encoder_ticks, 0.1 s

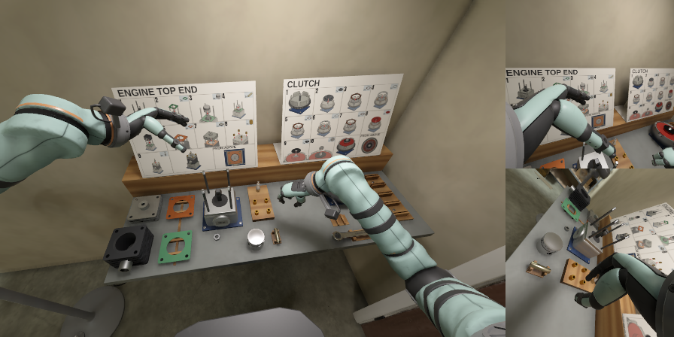R joints 20 34 -13 118 84 -100 2, 427 -178 948, 15 -8 -99, 43 90 0, 16, tips 13 19 104, 13 59 105, 5 37 61. L joints 58 65 -36 123 80 -61 108, 479 88 1195, 6 -78 -62, -100 -4 -4, 81, tips 13 10 103, 18 -89 104, 3 -89 105. Torso joints 315. Base. Camera 105 -12 1447, 69 -11 -71, -14 -99 1
2278,2432,1897,3394,2999,907,2065,16,13,19,104,13,59,105,5,37,61,2703,2784,1643,3453,2960,1354,3278,81,13,10,103,18,-89,104,3,-89,105,315,0,0,2048

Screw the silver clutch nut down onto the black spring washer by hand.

2305,2388,1831,3407,2972,889,2135,17,13,19,104,13,60,105,5,36,62,2703,2784,1643,3452,2960,1355,3277,81,13,10,103,18,-89,104,3,-89,105,315,0,0,2048
